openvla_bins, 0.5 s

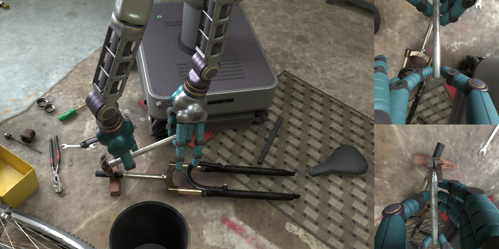R -226 114 1519, 8 50 86, -39 -78 49, 14, tips 0 -31 231, 37 13 234, 0 12 235, -37 12 234. L -47 46 1537, -30 68 67, -37 -73 58, 15, tips 0 23 231, 37 -142 224, 0 -20 233, -37 -125 231. Camera 1402, 7 -64 -76

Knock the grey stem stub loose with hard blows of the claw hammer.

119 126 133 128 127 127 0 128 128 128 128 128 128 128 128 128 128 128 128 120 125 132 128 128 128 1 128 128 128 128 128 128 128 128 128 128 128 128
